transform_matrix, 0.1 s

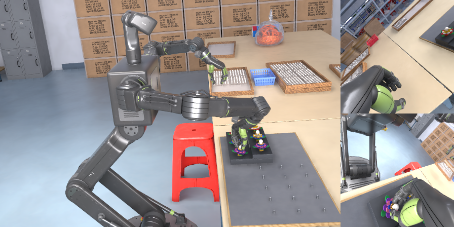R 458 -131 74, 0 -1 -100, -60 80 0, 14, tips 15 33 124, 21 61 125, 4 63 125, -13 60 122, -28 63 110. L 356 384 201, -1 0 -100, -100 5 1, 25, tips 15 -27 125, 21 -66 125, 4 -67 125, -13 -67 122, -28 -69 109. Base. Camera 447 -1673 815, -16 92 -35, 99 14 -9
right matrix: -0.801 -0.599 -0.002 0.458 -0.599 0.801 -0.006 -0.131 0.005 -0.003 -1.000 0.074; gripper: 0.014; thumb: 0.015 0.033 0.124; index: 0.021 0.061 0.125; middle: 0.004 0.063 0.125; ring: -0.013 0.060 0.122; little: -0.028 0.063 0.110
left matrix: -0.050 -0.999 -0.006 0.356 -0.999 0.050 0.003 0.384 -0.003 0.007 -1.000 0.201; gripper: 0.025; thumb: 0.015 -0.027 0.125; index: 0.021 -0.066 0.125; middle: 0.004 -0.067 0.125; ring: -0.013 -0.067 0.122; little: -0.028 -0.069 0.109
base: 0.000 0.000 0.000

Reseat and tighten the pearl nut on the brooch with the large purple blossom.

right matrix: -0.801 -0.599 -0.001 0.458 -0.599 0.801 -0.005 -0.131 0.004 -0.003 -1.000 0.074; gripper: 0.027; thumb: 0.015 0.025 0.124; index: 0.021 0.069 0.125; middle: 0.004 0.068 0.125; ring: -0.013 0.068 0.122; little: -0.028 0.072 0.110
